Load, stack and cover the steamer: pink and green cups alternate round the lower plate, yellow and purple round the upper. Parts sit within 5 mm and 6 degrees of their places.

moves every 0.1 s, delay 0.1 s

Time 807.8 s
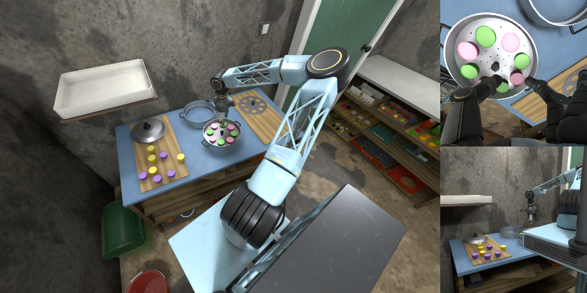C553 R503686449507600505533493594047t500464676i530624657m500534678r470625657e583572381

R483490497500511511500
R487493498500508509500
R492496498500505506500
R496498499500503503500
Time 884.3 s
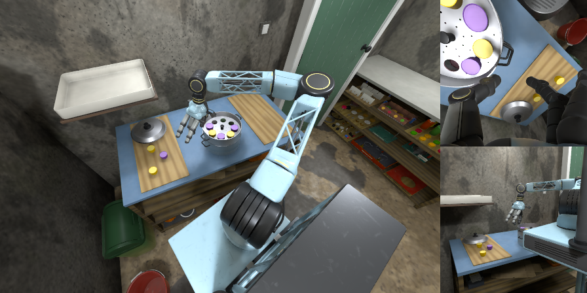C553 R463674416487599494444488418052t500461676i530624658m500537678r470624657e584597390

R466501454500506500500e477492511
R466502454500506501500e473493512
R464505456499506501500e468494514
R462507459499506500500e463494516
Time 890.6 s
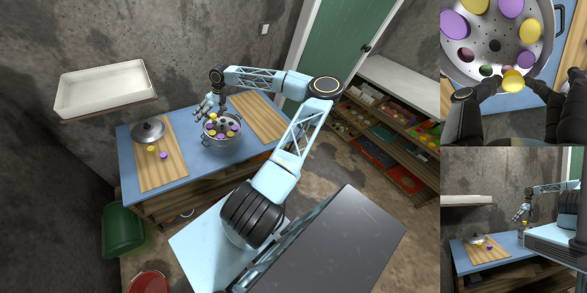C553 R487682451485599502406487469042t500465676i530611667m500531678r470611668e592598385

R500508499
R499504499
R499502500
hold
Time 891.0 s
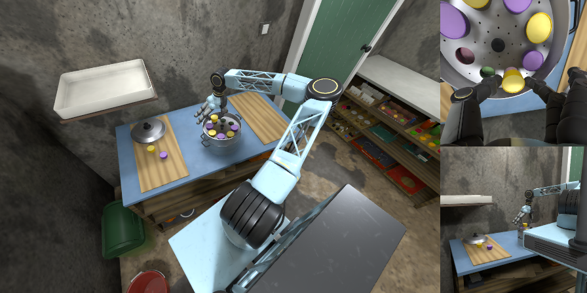C553 R488686452486599503406487470042t500465676i530611667m500531678r470611668e592599385

hold
hold
R500502500
R499505501
R499508501
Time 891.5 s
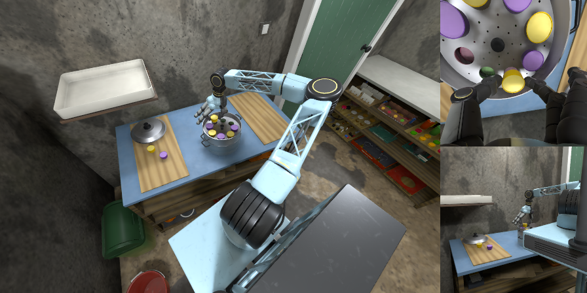C553 R488687452486599503406487470042t500465676i530611667m500531678r470611668e592599385

R500508501m500498500r500504497e500508502
R500507500t500501500m500499500r500502499
R500506500t500499500m500501500r500501500
hold
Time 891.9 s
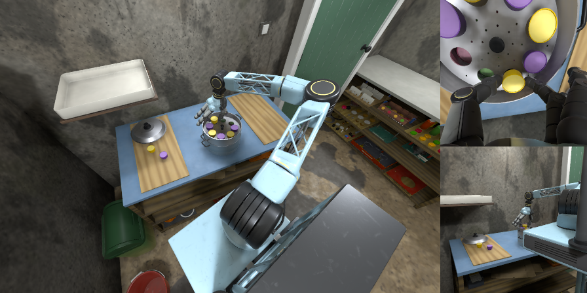C553 R488690452486599503406487470043t500465676i530611667m500531678r470612668e591602386

R500501500t500498500m500501500
Rm500501500
Rt500498500
R500500500
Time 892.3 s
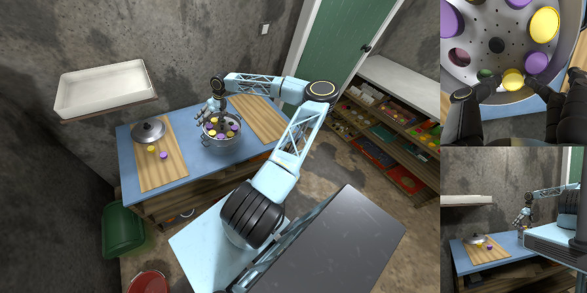C553 R488691452486599503406487470046t500463676i530611667m500533678r470611668e591602386

R500499500t500499500i500504497m500502500r500505496
R500494500t500501500i500509494r500508494
R500486499t500501500i500511492r500510492
R498475498500501500500i500509493e500488497
R493468494500503500500t500499500m500502500e498483497
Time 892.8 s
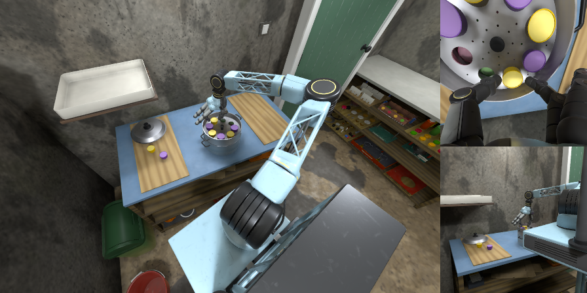C553 R488687452486599503406487470048t500463676i530621660m500534678r470618663e591600386

R480474484500508500500t500498500i500504497r500505496e493481500
R468485474500514500500m500502500r500505496e486480504
R459496467500518500500r500505496e480482508
R456500465500519500500e476482510
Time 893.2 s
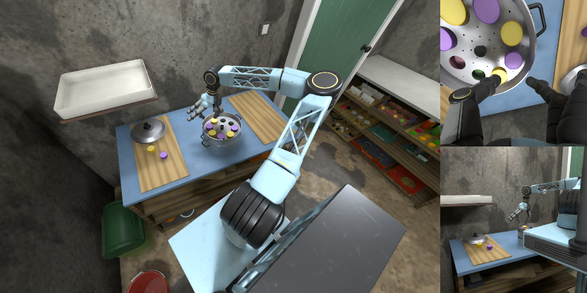C553 R478678445486599505402487484051t500462676i530624658m500536678r470623659e589593386

R455501463500519500500e472483512
R454502463499519500500e469483513
R455502464499519500500e466483513
R455502464500519501500e462485513
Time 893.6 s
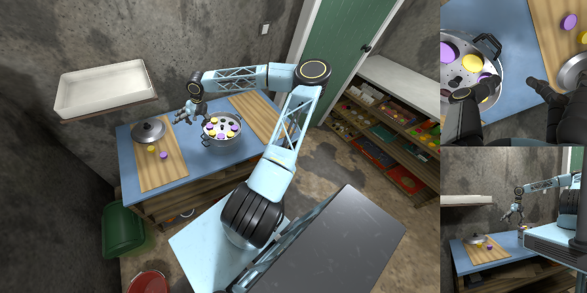C553 R460679430489599508401488511052t500461676i530625657m500537678r470624657e577585391

R455503464500519501500e459488514
R454506466500517500500e456490515
R453514471500513500500e452500518
R454522475500508500500e451507518
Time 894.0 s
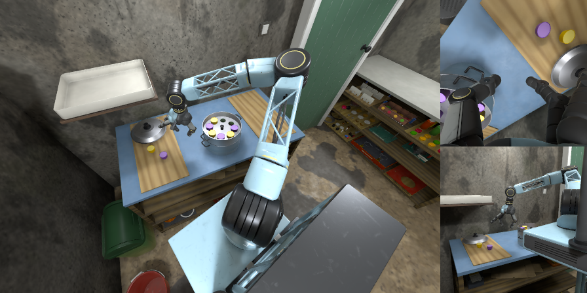C553 R441681416491599511407487536052t500461676i530625657m500537678r470624657e560579396

R456530480500504501500e452515518
R457534483e453520517
R457536485e453525516
R458535486e455526514
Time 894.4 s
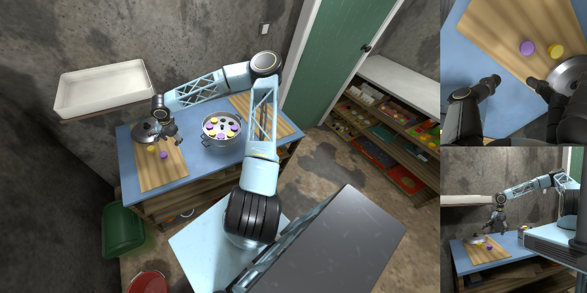C553 R423693408492599512410487541052t500461676i530625657m500537678r470624657e540584404

R463532488e460525511
R471528490
R483521495
R493514497
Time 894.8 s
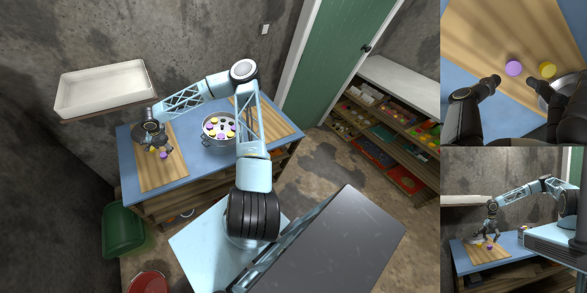C553 R409706403491599511409487541052t500461676i530625657m500537678r470624657e522594409

R499508500
R500504500
R500501500500500500500
hold
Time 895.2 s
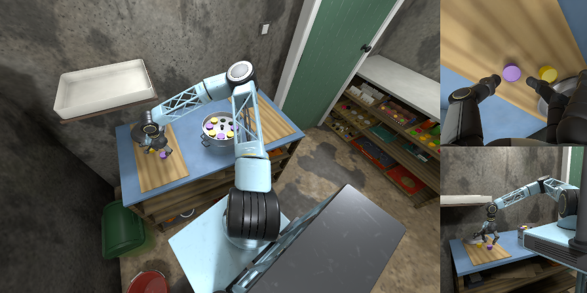C553 R408710403491599512409487540052t500461676i530625657m500537678r470624657e520596409

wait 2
R499505499
R499511499e498509502
R499517499e498514503
R500519500t500502500m500498500
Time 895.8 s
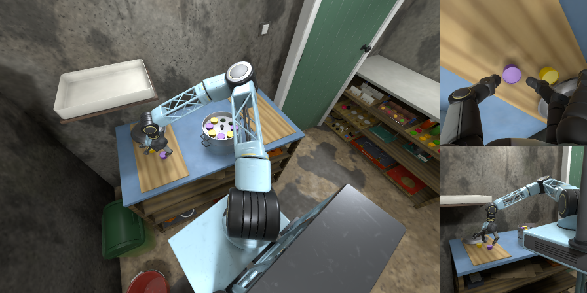C553 R407712403491599512409487540052t500461676i530625657m500537678r470624657e519598410

R500517500i500499501m500497499
R500512500t500504499i500495505m500495499r500496503
R500507499t500501500i500501500m500499500r500500499
Rt500503499i500498502m500496499r500498501
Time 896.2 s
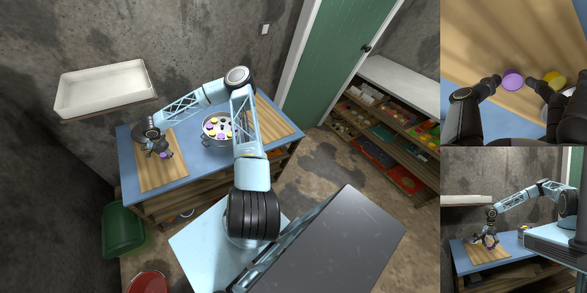C553 R407718403491599512409487541048t500463676i530624658m500534678r470624658e518602410

Rt500501500i500502498m500500501r500503498
hold
Rt500504501m500497501
Rt500504500m500495500
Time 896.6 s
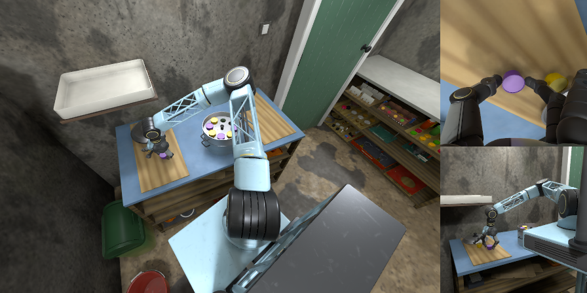C553 R407719402491599512409487541045t500464676i530622659m500533678r470625657e517602410

Rt500505500
Rt500502499i500502498m500496498r500499501
Ri500499501m500495498r500496503
R500499500i500497502r500495505
R500493500i500497502m500496499r500495504
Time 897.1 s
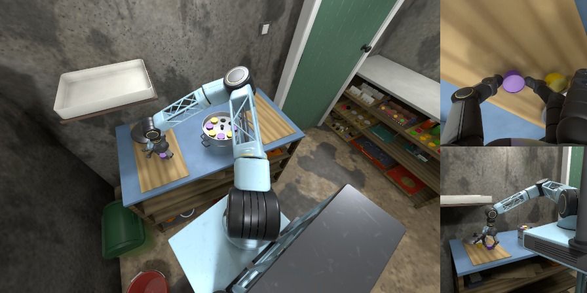C553 R407719402491599512409487541042t500466676i530621660m500531678r470623658e517602410

R501484500t500503499i500497502r500493505e503492498
R504470501i500494504r500494505e511485497
R509459503i500493505r500494505e518477495
R522455508r500495503e529470492
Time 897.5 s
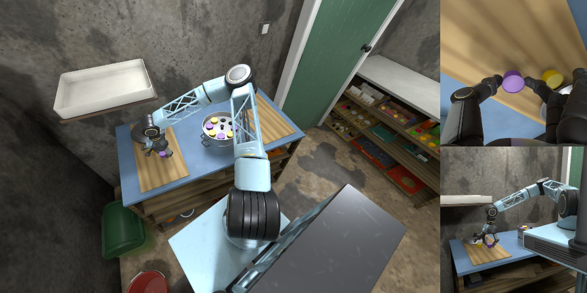C553 R408713402491599512409487540042t500466676i530617663m500531678r470616664e520599410

R535459512r500499500e542472490
R543463515e549473487
R546465516r500499500e550476485
R546467517e550478483
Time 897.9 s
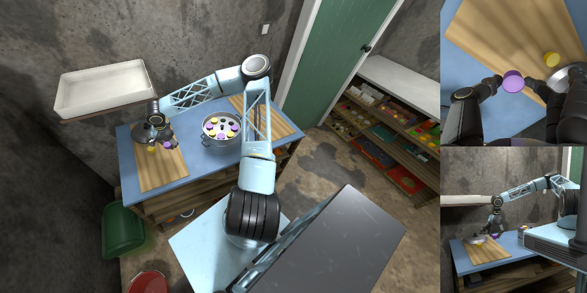C553 R420696407491599512409486540042t500466676i530611667m500531678r470613666e535587405

R547469519e550481481
R549474522e548485480
R549479524499501499500e548488479
R549484528e544494480
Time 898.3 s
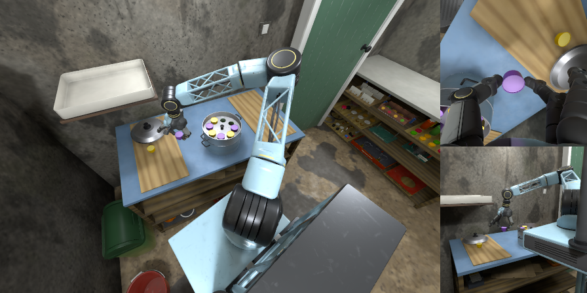C553 R440683415491599512409486540042t500466676i530611667m500531678r470610667e556579398

R549488531500502500500e542498480
R549493532e539502481
R549497534e535505483
R548500535500501499500e532506484
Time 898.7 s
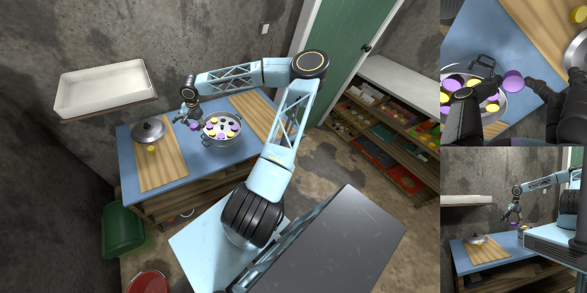C553 R460677427491599512410486542042t500466676i530611667m500531678r470610667e574578389

R548500535500502499500e528506485
R548500535e526506485
R548500535500502500500e524507486
R548500534e522508487
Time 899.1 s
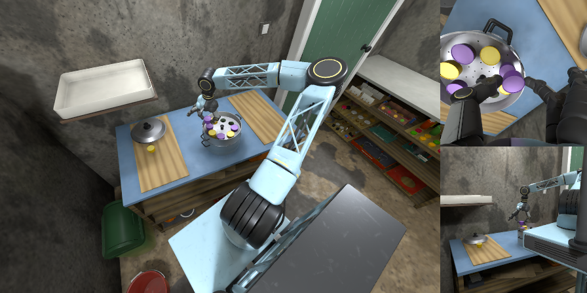C553 R480677441491599512411487544042t500466676i530611667m500531678r470610667e586581383

R545501533e519509489
R536510526501501499500e513511494
R524519518e508513499
R511521508e504512502
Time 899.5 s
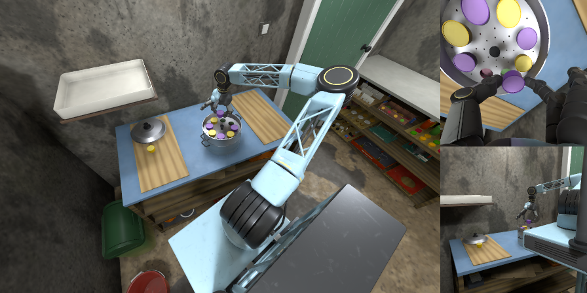C553 R498679454491599512412487545042t500466676i530611667m500531678r470610667e594585379

R503515502
R499509500
hold
R500502500
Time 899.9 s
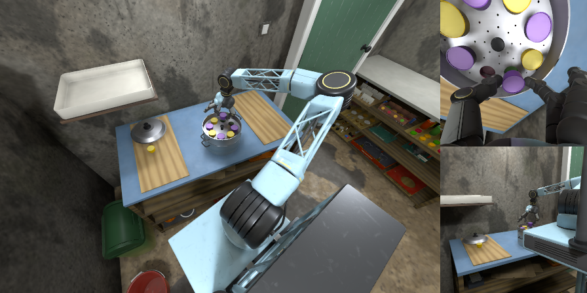C553 R501686456492599512412487545042t500466676i530611667m500531678r470610667e595589379

hold
hold
hold
R500504499
R500508499t500502500m500498500
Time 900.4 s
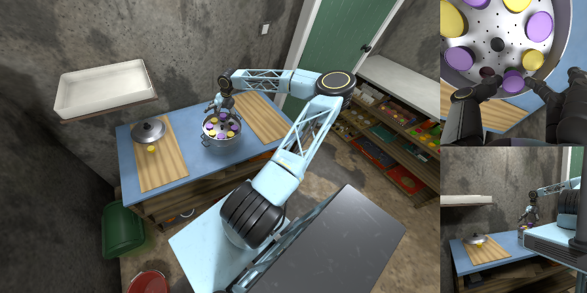C553 R501686456492599512412487545042t500466676i530611667m500531678r470610667e595590379

R500511499t500501500m500499500
R500509500t500499500m500501500
R500505500
R500502500t500499500m500501500
